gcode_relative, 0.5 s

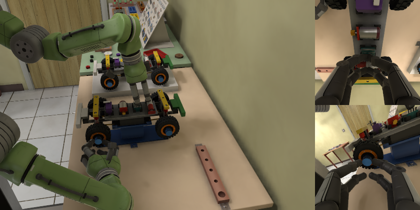R 344 -44 75, -20 96 -18, 92 12 -37, 21, tips 17 -19 146, 18 17 145, -18 10 143, -18 -10 143. L 506 71 165, 17 1 -99, 1 100 1, 0, tips 18 3 145, 18 -6 145, -18 -5 145, -18 4 146. Base. Camera 431 -670 670, 14 80 -58, 99 -17 0

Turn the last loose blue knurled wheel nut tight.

T1 G91 G1 X9.2 Y0.8 Z-1.1 A5.3 B-30.3 C2.6 S21.7
T1 M100 (thumb) 1.7 1.9 1.2
T1 M100 (index) 0.0 4.6 2.4
T1 M100 (middle) 0.0 4.1 4.0
T1 M100 (ring) 0.0 -4.1 4.0
